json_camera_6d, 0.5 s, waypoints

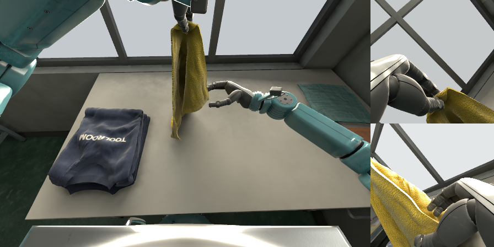R 81 -88 482, -95 30 -4, -27 -79 55, 47, tips 15 16 124, 21 78 125, 4 78 125. L 3 -226 320, 15 16 98, -29 95 -11, 2, tips 14 -38 125, 19 -55 126, 4 -54 126. Base. Head 0 55. Camera 1305, 0 -57 -82
{"right": {"position": [0.081, -0.088, 0.482], "rotation": [-0.130, -0.535, -0.835, -0.268, -0.792, 0.549], "gripper": 0.047, "thumb": [0.015, 0.016, 0.124], "index": [0.021, 0.078, 0.125], "middle": [0.004, 0.078, 0.125]}, "left": {"position": [0.003, -0.226, 0.320], "rotation": [0.945, 0.269, -0.187, -0.292, 0.950, -0.109], "gripper": 0.002, "thumb": [0.014, -0.038, 0.125], "index": [0.019, -0.055, 0.126], "middle": [0.004, -0.054, 0.126]}, "base": [0.000, 0.000, 0.000], "head": [0.001, 0.959]}

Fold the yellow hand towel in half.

{"right": {"position": [0.066, -0.083, 0.481], "rotation": [-0.134, -0.534, -0.835, -0.267, -0.791, 0.550], "gripper": 0.047, "thumb": [0.015, 0.017, 0.124], "index": [0.021, 0.078, 0.125], "middle": [0.004, 0.078, 0.125]}, "left": {"position": [0.003, -0.226, 0.319], "rotation": [0.945, 0.269, -0.187, -0.292, 0.950, -0.108], "gripper": 0.000, "thumb": [0.018, -0.062, 0.115], "index": [0.019, -0.039, 0.119], "middle": [0.005, -0.045, 0.122]}, "base": [0.000, 0.000, 0.000], "head": [0.003, 0.957]}
